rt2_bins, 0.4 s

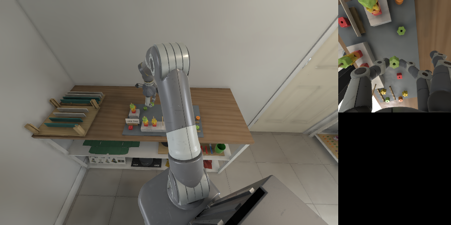R 633 -143 132, 1 0 -100, 62 -79 1, 20, tips 0 -24 175, 30 99 174, 0 20 178, -30 100 175. Base. Head -33 49. Camera 5 114 788, 55 -36 -75, -55 -84 0

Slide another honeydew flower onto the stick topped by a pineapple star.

0 67 150 159 128 128 162 246 128 128 128 128 125 129 128 128 128 128 127 128 128 128 128 128 128
